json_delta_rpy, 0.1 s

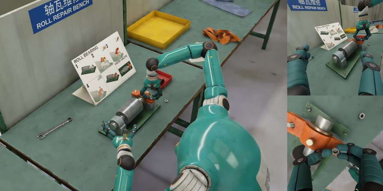R 418 -377 95, 0 -1 -100, -94 -35 0, 9, tips 0 -15 130, 12 11 130, -12 12 130. L 458 -25 195, 50 -87 -7, -85 -47 -23, 126, tips 0 75 145, 12 -74 147, -12 -74 147. Base. Camera 20 917 1258, 25 -72 -65, -94 -34 2

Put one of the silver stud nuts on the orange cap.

{"right": {"position": {"x": -2.0, "y": -2.8, "z": 10.8}, "rotation": {"roll": 0.0, "pitch": 0.0, "yaw": 1.5}, "grip": 0.12, "thumb": {"thumb_x": 0.0, "thumb_y": -2.4, "thumb_z": -0.1}, "index": {"index_x": 0.0, "index_y": 2.4, "index_z": -0.1}, "middle": {"middle_x": 0.0, "middle_y": 2.3, "middle_z": -0.1}}}
